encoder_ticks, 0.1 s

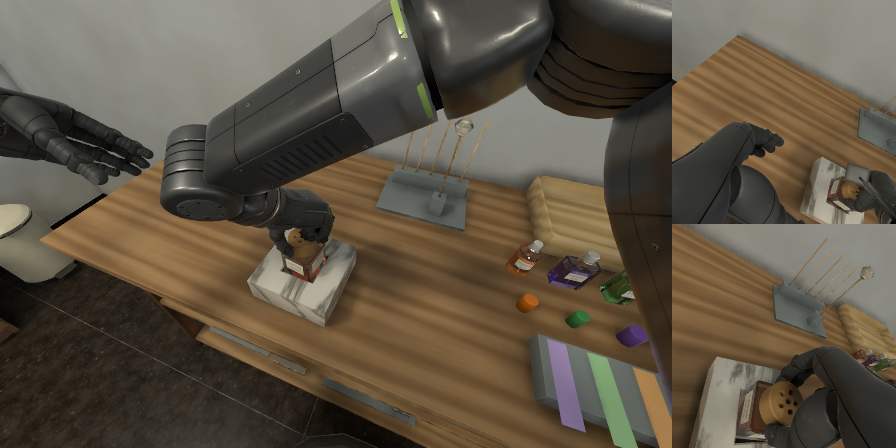R joints 142 -8 -121 95 108 -85 139, 456 26 114, 1 -1 -100, 61 -79 1, 39, tips 14 20 124, 24 74 125, 6 74 125, -10 43 56, -22 42 51. L joints 82 63 -31 108 100 -90 77, 467 238 269, -13 -75 -64, -92 -15 36, 96, tips 15 12 123, 21 -106 124, 4 -106 125, -13 -107 122, -28 -104 102. Torso joints 176. Base. Head -4 36. Camera 166 -4 458, 69 -6 -72, -8 -100 2
3659,1953,674,3124,3278,1075,3626,39,14,20,124,24,74,125,6,74,125,-10,43,56,-22,42,51,2982,2765,1696,3276,3182,1020,2929,96,15,12,123,21,-106,124,4,-106,125,-13,-107,122,-28,-104,102,176,0,0,2048,1998,2460

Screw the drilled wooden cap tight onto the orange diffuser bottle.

3623,1948,690,3079,3296,1015,3683,24,18,51,114,22,59,122,6,61,121,-10,43,56,-21,41,51,2980,2766,1696,3276,3182,1021,2928,96,15,12,123,21,-106,124,4,-106,125,-13,-107,122,-28,-104,102,177,0,0,2048,1998,2460
